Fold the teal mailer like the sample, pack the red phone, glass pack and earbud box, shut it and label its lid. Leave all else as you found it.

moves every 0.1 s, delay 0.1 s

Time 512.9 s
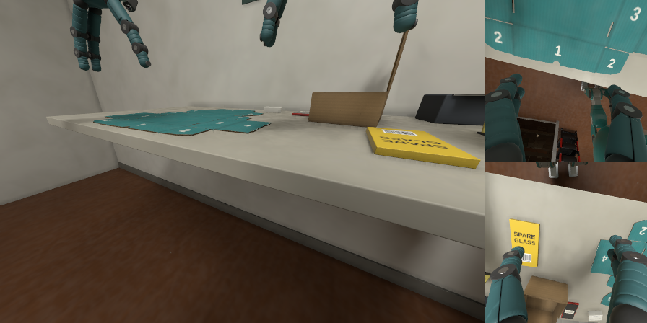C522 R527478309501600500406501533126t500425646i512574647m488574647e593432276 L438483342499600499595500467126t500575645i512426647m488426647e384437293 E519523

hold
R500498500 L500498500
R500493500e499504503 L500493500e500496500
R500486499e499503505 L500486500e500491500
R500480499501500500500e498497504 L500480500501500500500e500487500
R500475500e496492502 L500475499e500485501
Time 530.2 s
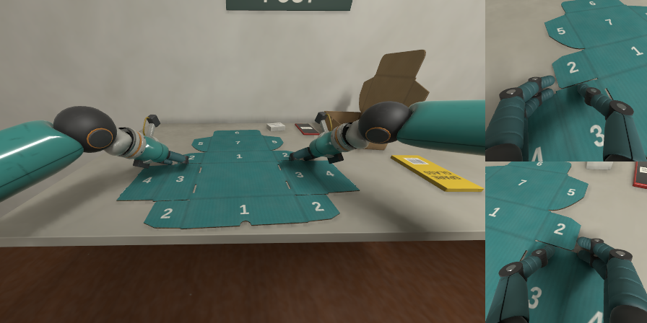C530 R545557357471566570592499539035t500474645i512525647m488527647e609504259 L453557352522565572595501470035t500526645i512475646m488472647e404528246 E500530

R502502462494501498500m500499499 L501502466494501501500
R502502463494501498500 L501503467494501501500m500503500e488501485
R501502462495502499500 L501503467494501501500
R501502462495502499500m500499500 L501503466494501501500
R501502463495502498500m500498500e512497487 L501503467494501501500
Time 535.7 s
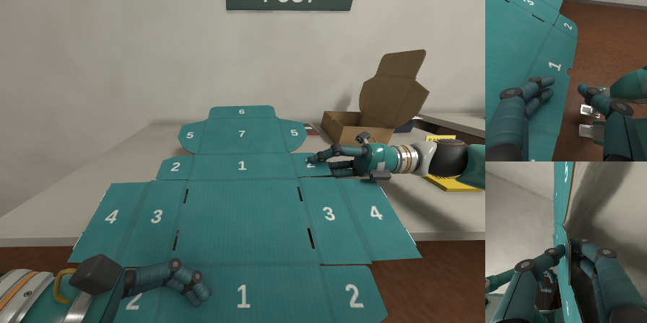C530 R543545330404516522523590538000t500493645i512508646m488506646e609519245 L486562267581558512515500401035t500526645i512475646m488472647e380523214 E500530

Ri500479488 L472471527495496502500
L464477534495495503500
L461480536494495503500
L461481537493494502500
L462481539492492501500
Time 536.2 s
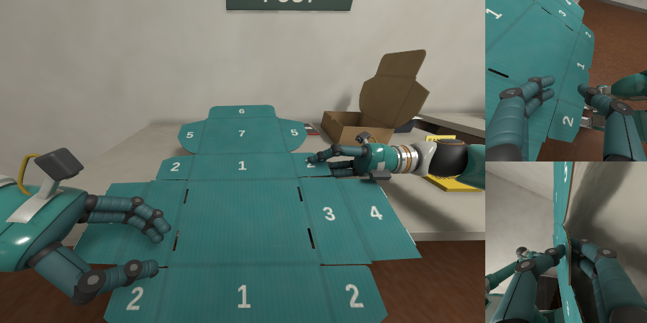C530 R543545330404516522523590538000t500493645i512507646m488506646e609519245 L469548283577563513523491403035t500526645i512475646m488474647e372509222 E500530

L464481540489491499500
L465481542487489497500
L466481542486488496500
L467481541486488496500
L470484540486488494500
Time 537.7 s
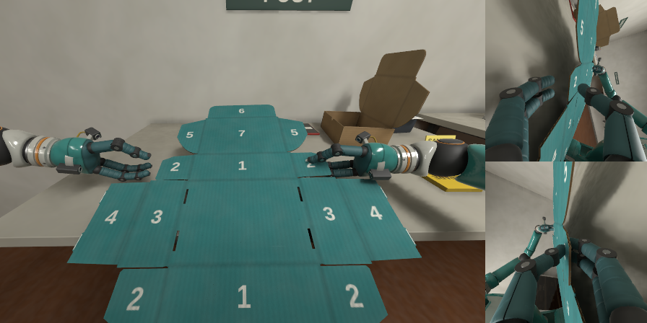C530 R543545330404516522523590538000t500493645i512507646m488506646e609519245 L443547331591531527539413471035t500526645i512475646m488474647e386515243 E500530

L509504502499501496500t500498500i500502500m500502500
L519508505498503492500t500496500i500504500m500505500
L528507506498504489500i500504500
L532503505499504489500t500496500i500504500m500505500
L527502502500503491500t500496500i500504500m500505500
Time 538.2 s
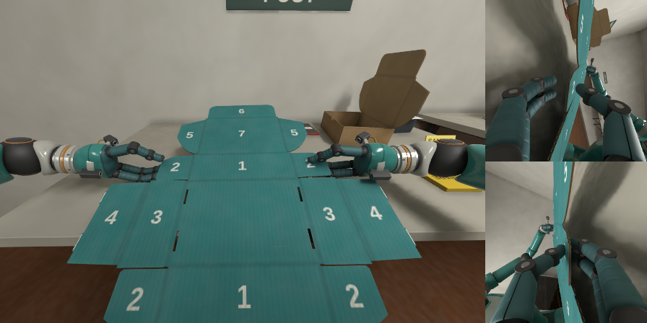C530 R543545330404516522523590538000t500493645i512507646m488506646e609519245 L452549333595520522526408472027t500523645i512478646m488478647e393519247 E500530

L519500500501502494500t500496500i500504500m500505500
L510500500501501497500t500496500i500504500m500505500
Lt500496500i500504500m500505500
Lt500496500i500504500m500505500
Lt500496500i500504500m500505500
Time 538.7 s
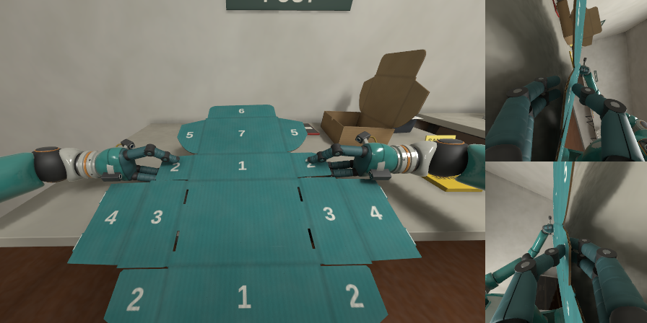C530 R543545330404516522523590538000t500493645i512507646m488506646e609519245 L459549333597512520518406471015t500517645i512484646m488485647e400522250 E500530

Lt500496500i500504500m500505500
Lt500496500i500504500m500505500
Lt500496500i500504500m500505500
R500503502501500498500 L500502501502500502500t500496500i500504500m500505500
R500507504502500496500 L499504502504499504500t500496500i500504500m500505500
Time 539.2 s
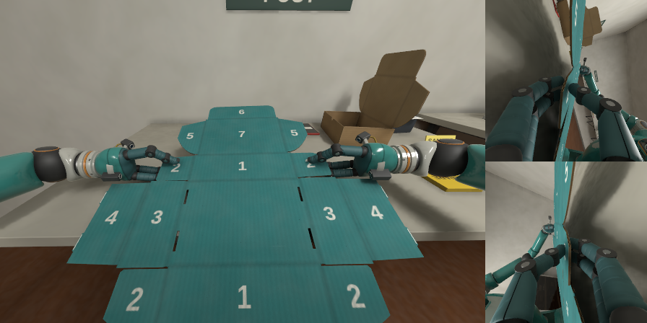C530 R543545330404516522524589538000t500493645i512507646m488506646e609519245 L459549333597513520518406470004t500512645i512489646m488492647e400522250 E500530

R500514508507500493500 L499508504509499509500t500501500i500505500m500501500
R500521511513499490500t500526484i500477487 L500513505515499514500i500505500e493497497
R500516508519495491500 L500511503521502513500t500497499i500501500m500503499
R500507501524491494500m500481489 L500505499526506508500t500484493i500509495m500511495
R500500496528489497500i500473486m500482490 L500499496528510504500t500474486i500517490m500519490
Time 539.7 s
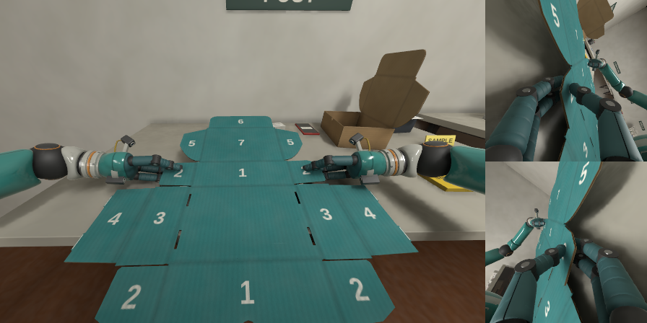C530 R543553334405524522532575558000t500493645i512511647m488503646e605519249 L459554335594524524533423446002t500512646i512491648m488495647e398521249 E500530

R501498493529487498500e493499507 L499497494529513503500t500471482i500524486m500520488
R501497492529485497500e495495510 L499496493529514504500t500472483m500518489
R501496493529484494500 L499496493528515505500t500473484
R501497492528483492500 L499498492527516508500i500523488
R500495493528483491500 L499497492528516510500
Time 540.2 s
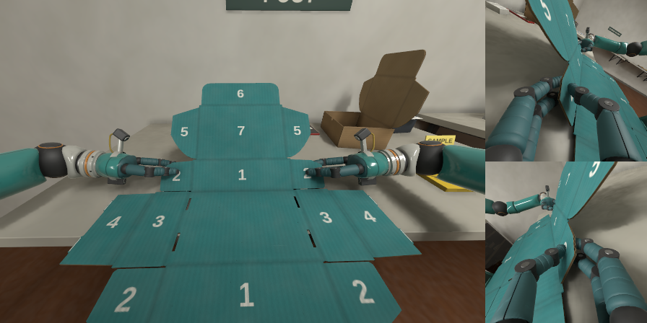C530 R543552330403522509516533593000t500493645i512511647m488503646e602519252 L459552331597521511518464409000t500509645i512491646m488498645e401522252 E500530

R500496493528484490500 L499498492528516511500
R500497494528484489500 L499499493527516512500
R500497495527484488500 L500498495526516513500
R499497497527484487500 L500499497526515514500
R498497498526484486500 L500500497526515515500e489489503
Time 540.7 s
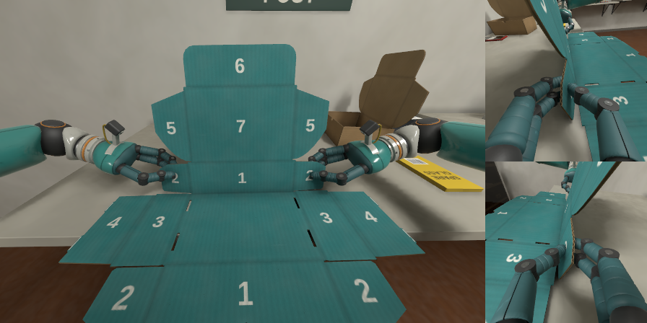C530 R543550327407537497492487599000t500493645i512511646m488503646e603515255 L460551328594535499495510401000t500509645i512491646m488498646e400518255 E500530

R496496498526484485500 L501500498526515516500
R495496499526484485500i500472485m500483490 L502499499525516517500m500520488
R494494500525483485500 L503499500525516517500
R492494500525483484500e509486504 L504498500525516517500
R492494499525484484500e510486502 L506498500525516517500t500476486m500522486
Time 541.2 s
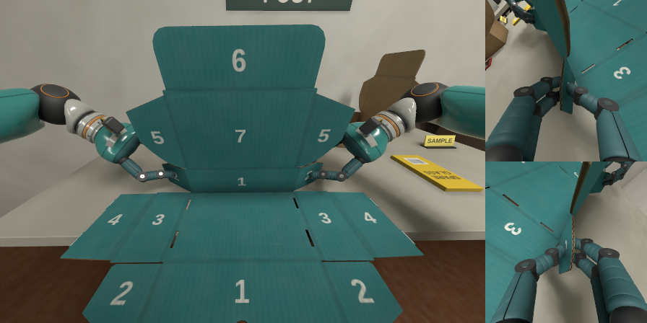C530 R541548326424565495452449572000t500493645i512510646m488504646e606510257 L461548326578563496456550425000t500507644i512491646m488496647e396512257 E500530

R491494497525484484500 L508498498525516518500
R489494496525484484500i500475487m500481489 L510498496524516518500
R488496494524485484500 L512497495524515518500i500520490m500524486
R487496493525485483500i500477488m500479488 L513497493525515518500
R487498491525486483500 L515498492524514518500
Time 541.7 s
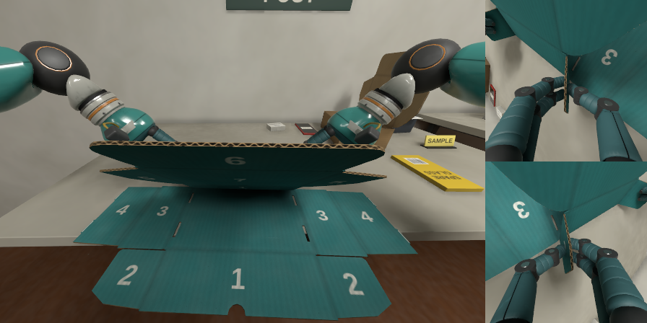C530 R536546323447584510420446527000t500493645i512507645m488506647e611503257 L465547325555583510422555469000t500508644i512494645m488495647e392507258 E500530

R487499489524487484500 L515500490524513518500
R488500489522489487500 L514501489523512516500i500518492m500525485
R489501491518491489500 L512502489520510513500
R492502493512494493500 L509502492514507508500
R495501497506497497500t500526485i500478488m500477487 L507502496507504504500
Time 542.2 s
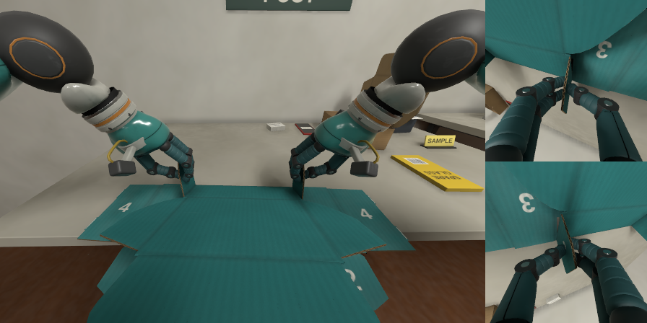C530 R531546319466587535406467490000t500493645i512507645m488506647e613502256 L470547320534587535406534507000t500508644i512494645m488495647e390505257 E500530

hold
R498501500 L503503498m500526483
hold
hold
hold
hold
hold
Rt500525485m500476485
hold
hold
Lt500476486i500517492m500527482
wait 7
Lt500476487i500516492m500528481
hold
hold
Rt500525486i500479489m500475485
hold
hold
hold
hold
hold
hold
Li500516493m500529480
hold
Rm500474484
hold
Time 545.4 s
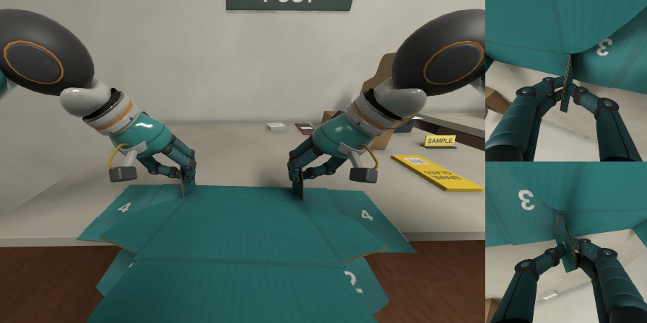C530 R531546319467587537406469488000t500493645i512507645m488506647e613502256 L471547320533587537406531511000t500508644i512494645m488495647e390506257 E500530

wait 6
Lt500477487i500515493m500530479
hold
hold
hold
hold
Ri500480490m500473483
hold
hold
R501500502495503504500 L500502500496497496500
R504500505489506508500 L497502503490494492500m500530478
R507500509482510513500 L493502507482490487500
R511501511475513517500 L491501510476487482500
R512500512472515519500 L489500512473485480500
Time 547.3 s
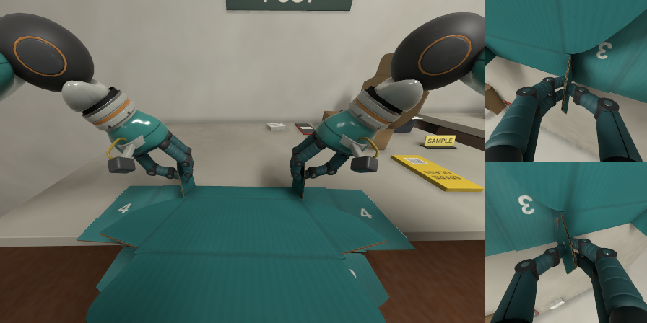C530 R533546320461588527409459501000t500493645i512507646m488506647e613501256 L469547321539588527409541498000t500509644i512494645m488496646e390505258 E500530

R512501511471516520500 L488502511472484479500
R512504509472518520500 L489504508472482479500
R510505505473519519500 L490506504474480480500
R509507502473520518500 L491507502474479481500
R508507501474521518500 L492508501474479482500
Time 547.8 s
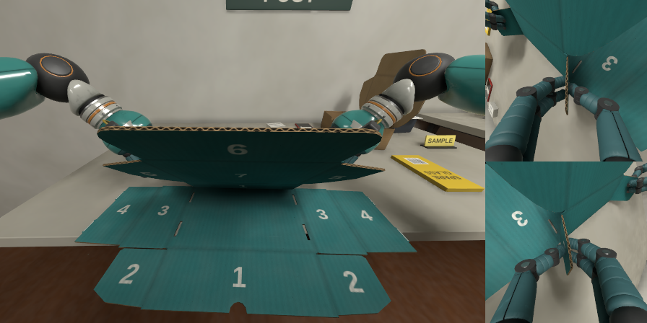C530 R538547325436577501432443547000t500492645i512506646m488506647e610505257 L464547326564577502433557452000t500509645i512494646m488496646e393508258 E500530

R508508500474522518500 L493509500474478482500
R507508499474522517500 L493508499475478482500
R505506498475524515500 L495508497476475484500
R503504496477527512500 L497507495477473488500
R501503494478529509500 L498506493478471491500
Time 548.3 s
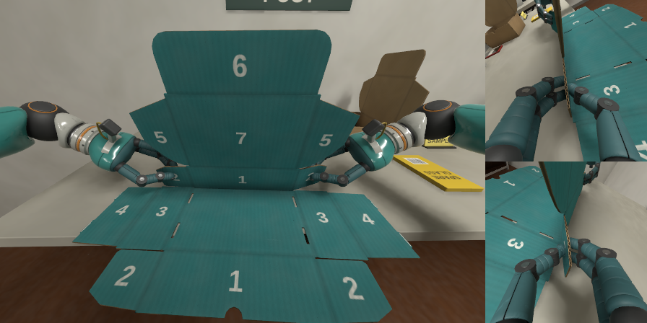C530 R542550325413549502483466593000t500492645i512507646m488505646e609514251 L460550326588548504485535407000t500509645i512493646m488497645e394517251 E500530

R498502494480530507500e520506466 L499506492479470494500i500518491m500527481
R496501493484530503500 L501506491482470498500
R494500492487528499500e526486476 L503506490486471501500
R494499492489525498500m500476486e525477487 L504505490489474503500i500514493
R494499493492522498500e519477494 L506505491492478503500
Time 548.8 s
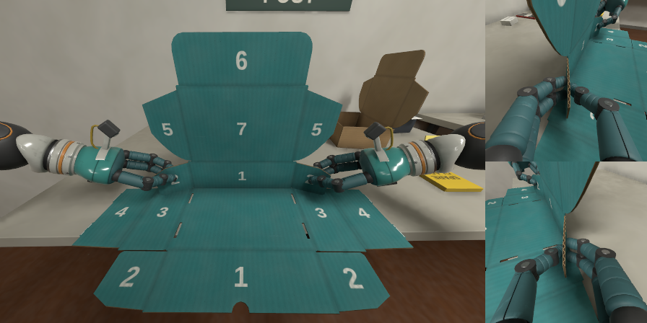C530 R542550322419548534538498593000t500491646i512506646m488505646e620514235 L460550323581546536539502408000t500510645i512495646m488496645e385520234 E500530

R493498495494519497500e510488496 L506504493493481503500e500505487
R492498495494517497500t500527484i500483491m500476485e500504494 L507504493493483504500e509515488
R491499493493519497500e487527487 L509504493493481504500
R489499493493523497500e470550480 L512503492492477503500
R488499494492526497500e458555483 L513503492492474503500
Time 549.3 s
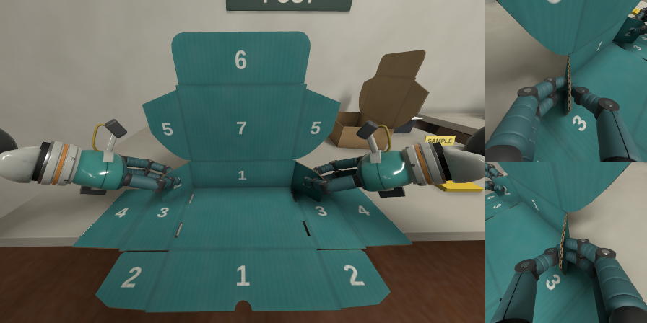C530 R538550318438557554568505573000t500491646i512506645m488504646e623513230 L463550320561557555570495428000t500509645i512496645m488496645e385524227 E500530

R486500495492530499500e449552490 L516503494492470502500
R482500495493535501500e439547495 L519503494493465499500
R479502496495537504500e430543495 L522504495495463495500
R477500498498537508500e426536493 L524504498498463492500
R480502499500529509500e440524490 L521505498500471491500
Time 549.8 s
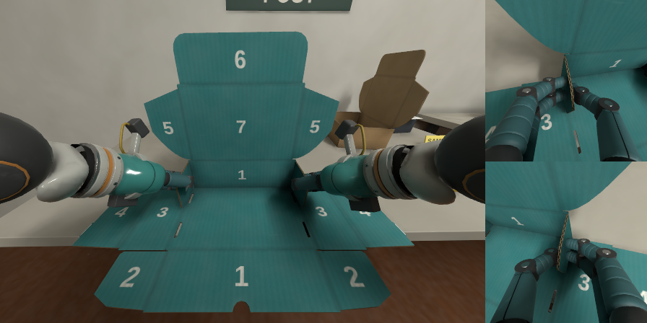C530 R531549316475564573597512522000t500491646i512506645m488505646e595539224 L471549317524564573597487479000t500510645i512495645m488496645e413543223 E500530

R485503499502518508500e462513489 L515505499502482492500
R495502499502501501500t500528483i500483493m500476486 L505505498503499499500
R507503497501484492500 L494505496502515508500t500474485i500513494m500528481
R511503497502479489500 L490505496501520511500
R510505497502484491500 L491507495502516510500
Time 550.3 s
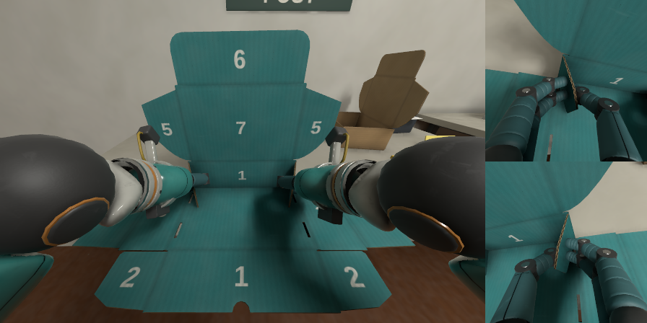C530 R529549315488559580599516504000t500491646i512506645m488505646e584544220 L473550316511559580599484498000t500510645i512495645m488497645e424547218 E500530

R507506497502491494500 L494509495502510506500
R504505498502496497500 L497510496502505503500
R502505499i500483492m500479487 Lt500472483i500518491m500519491
L498510497
hold
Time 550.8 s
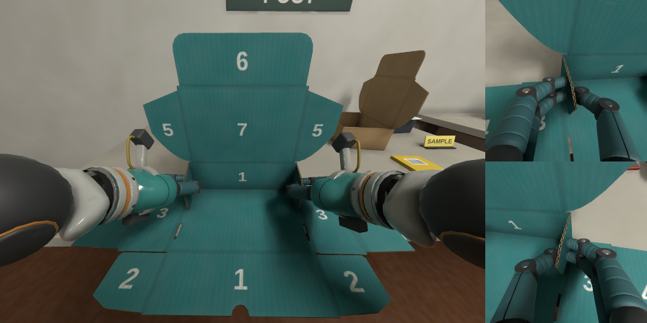C530 R531550314480556580598506520000t500491646i512506645m488503645e594541218 L471550316519555581598494481000t500510645i512495645m488498644e414544217 E500530

hold
Rt500521489i500488495m500485492 Lt500479489i500513494m500514493
Rt500506498i500496499m500495498 Lt500494497i500504498m500504498
Rt500499500i500501500m500501500 Lt500501500i500499500m500499500
Rt500498500i500502500m500502500 Lt500502500i500498500m500498500
Rt500497499i500504500m500504500 Lt500502499i500496500m500496500
R501501501500500500500t500497499i500505500m500506500 Lt500503499i500495500m500494500
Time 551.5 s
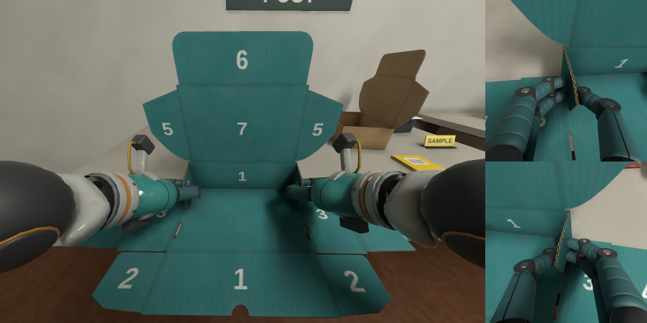C530 R531551313480557580598506520001t500488647i512507646m488504646e594541217 L471553315518558580598494482001t500513646i512494645m488496645e414544216 E500530

Rt500489499i500515501m500517501 Lt500512500i500486501m500481501
Rt500482499i500521501m500527500 Lt500518500i500479501m500472500
Rm500529499 Lt500515500i500482501m500470499
Rm500516499 Li500488501m500486500
Ri500504500m500503500 Lm500498501
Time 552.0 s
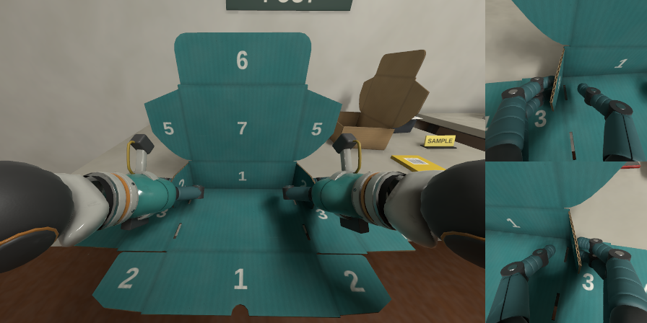C530 R531551314480557580598506520038t500472646i512526647m488529646e594541217 L471552315518557580598494482038t500529645i512475646m488471646e414544216 E500530

Rm500496501 Lm500504501
Lm500504501
hold
R500500499 L500500499e497499502
R501496496499500500500 L499496496499500500500
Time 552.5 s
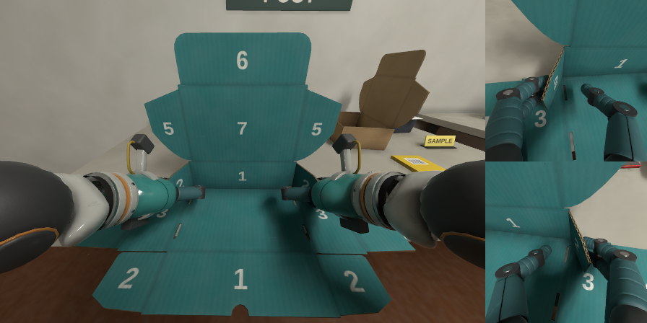C530 R531551314480557580598506520045t500468645i512530647m488532646e594541217 L471552315518557580598494482045t500532645i512470647m488468647e414544216 E500530

R503491492498500500500e506497503 L498491491498500500500
R505484486497500500500e509495503 L496484486497500500500
R507481482496497500500 L493481482496502500500
R514483484498490499500 L486483483498510501500
R521488489501482498500 L479489488500518501500
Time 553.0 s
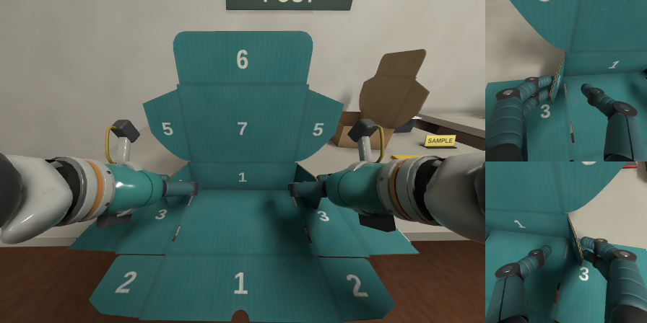C530 R533544308479560577597507521045t500468645i512530647m488531647e598539218 L469545309519560578598493481045t500532645i512470647m488469647e411543216 E500530

R525494496502474498500 L475494496502526502500e432459494
R526498503503469499500 L473499502503531502500e426443499
R523500507503474500500 L477501506503526500500e442444503
R516501508502481501500e535444513 L483501507502519499500e462455507
R512501508502483501500 L488501506502517499500e471457513
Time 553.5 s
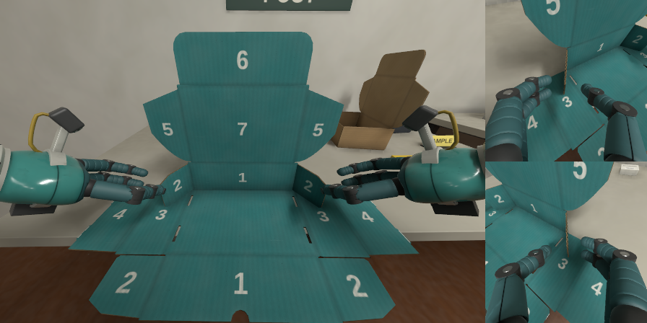C530 R545541306449558563579502561045t500468645i512530647m488531647e627513216 L458542307550558564580498440045t500532645i512470647m488469647e379521215 E500530

R511503507501484501500 L489504506501517499500e475455517
R511503509501485501500 L489503508501515499500
R508505512502486502500 L492504512502514498500
R504506514502486503500e493513510 L496507513502514497500e505504513
R501507514501486504500e486530507 L498507514502514497500e513520512
